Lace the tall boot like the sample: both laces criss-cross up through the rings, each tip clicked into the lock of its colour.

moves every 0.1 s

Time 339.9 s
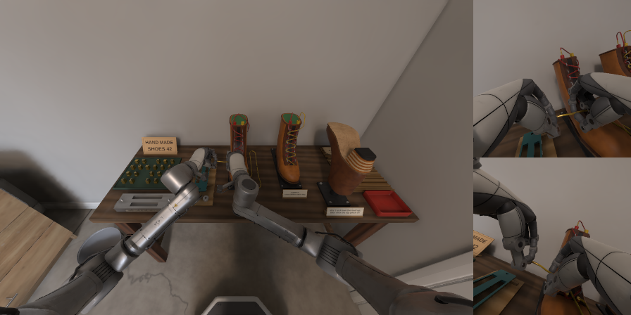C542 R485627381470568567502430571000t518542622i520559624m507547580r489544571e572632283 L472623379546576546501552414000t519456622i519442624m507451568r489454561e399632269 E500542

Rt501505500i500495499 Lt499495498
Rt501506500i501494499 Lt499495498
Rt501504498i501496498 Lt499495498
Rt501508497i502492496m500500497r500500498 Lt499495498
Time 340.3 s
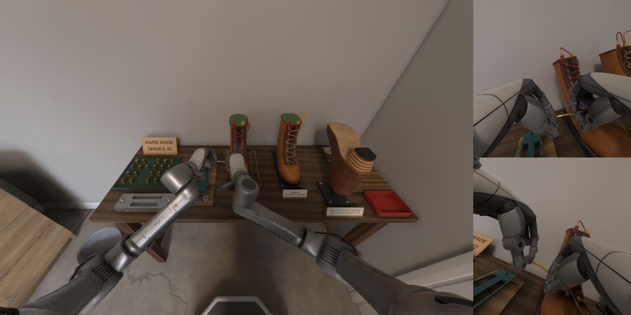C542 R485627381470568567502430571000t518543624i519558626m507547580r489544571e572632283 L472623379546576546501552414000t519456622i519442624m507451568r489454561e399632269 E500542

Rt501509496i501490495r500500497 Lt499495498
Rm500500496r500500497 Lt499495498
Rm500500497r500500497 Lt499495498
R501499499m500500497r500500497 Lt499495498
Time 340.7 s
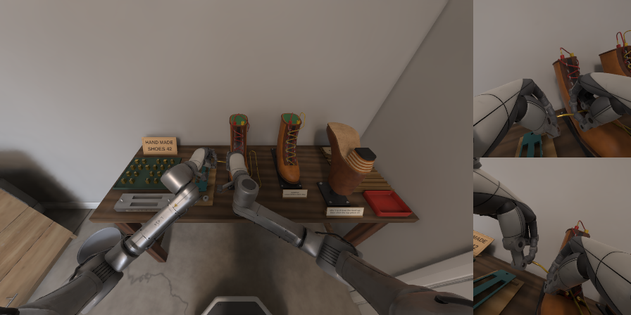C542 R485627381470568567502430571000t518544623i519557625m507547576r489544568e572632283 L472623379546576546501552414000t519456622i519442624m507451568r489454561e399632269 E500542

R504500499m500500497r500500497 Lt499495498
R506500500m500500497r500500497 Lt499495498
R505500500m500500497r500501497 Lt499495498
Rm500500497r500501497 Lt499494497i501506497
